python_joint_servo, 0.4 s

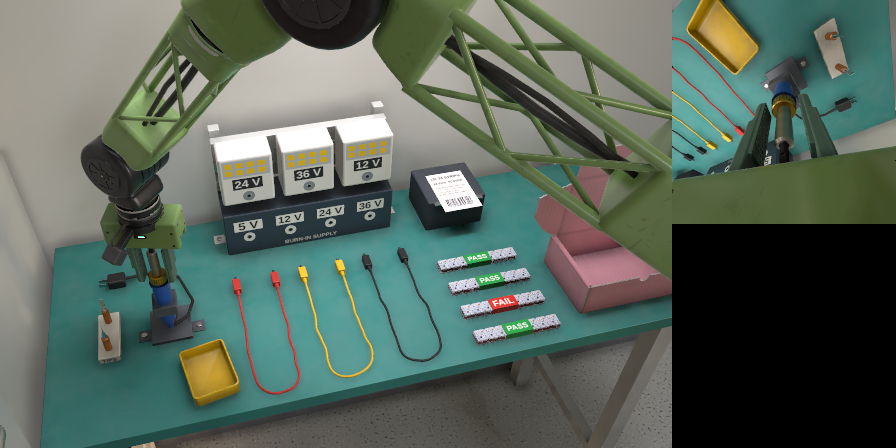R joints 2 60 81 0 40 66, 1009 -29 138, 0 0 -100, 92 39 0, 37. Torso joints 816. Base. Camera 431 522 931, 32 -67 -67, -90 -43 0
arm.servo_j([0.030, 1.042, 1.407, -0.005, 0.691, 1.145])
arm.gripper.move(0.037)
torso.move(0.816)
base.move(0.000, 0.000, 0.000)

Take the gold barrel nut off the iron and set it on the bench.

arm.servo_j([0.030, 1.043, 1.405, -0.005, 0.695, 1.803])
